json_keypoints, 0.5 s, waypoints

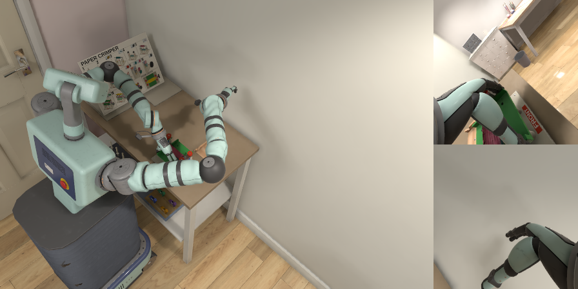R 648 -240 313, 47 7 -88, 87 13 48, 81, tips 13 -10 103, 18 89 104, 3 90 105. L 356 -151 86, 0 -2 -100, 5 100 -2, 81, tips 12 18 99, 18 -95 101, 4 -94 103. Base. Camera -280 -830 1363, 52 35 -78, 64 -76 9
{"right": {"points": [590.8, -248.1, 418.2, 604.0, -246.3, 288.7, 691.3, -233.0, 336.9], "thumb": [12.6, -10.4, 103.3], "index": [17.8, 89.0, 104.3], "middle": [3.4, 89.6, 105.3]}, "left": {"points": [355.9, -149.1, 205.7, 358.7, -100.8, 84.9, 354.1, -201.3, 86.5], "thumb": [12.4, 18.4, 99.2], "index": [18.0, -94.8, 101.4], "middle": [3.7, -93.8, 103.0]}, "base": [0.0, 0.0, 0.000]}

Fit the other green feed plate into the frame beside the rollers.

{"right": {"points": [590.9, -248.0, 418.2, 604.0, -246.2, 288.7, 691.4, -232.9, 336.9]}, "left": {"points": [355.4, -148.8, 195.2, 358.4, -100.6, 74.3, 353.7, -201.1, 76.0], "thumb": [13.4, 6.4, 103.2], "index": [17.7, -82.5, 105.4], "middle": [3.7, -86.8, 104.0]}, "base": [-0.1, -0.1, 0.000]}
